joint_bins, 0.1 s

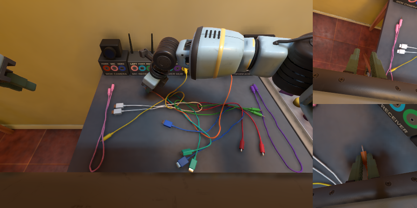R joints 120 14 -102 86 87 -58 15, 562 31 15, 18 30 -94, 85 -53 0, 11. L joints 151 79 -102 132 -88 89 -127, 419 348 186, 35 0 -94, 1 -100 0, 25. Torso joints 388. Base. Head 0 55. Camera 193 0 430, 57 0 -82, 0 -100 0

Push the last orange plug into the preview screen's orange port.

128 128 128 128 128 128 128 0 128 128 128 128 128 128 128 58 128 128 128 128 128 128
